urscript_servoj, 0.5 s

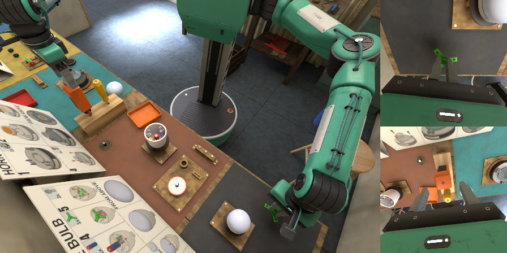R joints 99 34 -87 71 -85 99 -129, 717 -255 257, 0 1 -100, -25 -97 0, 70. L joints 96 41 -120 49 111 -73 -21, 750 493 69, 1 0 -100, -42 -91 -1, 11. Torso joints 596. Base. Camera 958 278 657, -52 -21 -83, -43 90 3
servoj([1.7232, 0.6000, -1.5254, 1.2339, -1.4906, 1.7308, -2.2494]) # right
rq_move(93) # right
servoj([1.6798, 0.7096, -2.1022, 0.8543, 1.9424, -1.2714, -0.3605]) # left
rq_move(229) # left
set_torso([0.596])
set_base([0.000, 0.000, 0.0000])

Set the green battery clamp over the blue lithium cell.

servoj([1.7242, 0.5989, -1.5253, 1.2315, -1.4903, 1.7322, -2.2502]) # right
servoj([1.8558, 0.6962, -2.1142, 1.0522, 1.9390, -1.3745, -0.1048]) # left
rq_move(255) # left
set_torso([0.595])
set_base([0.000, 0.000, 0.0001])
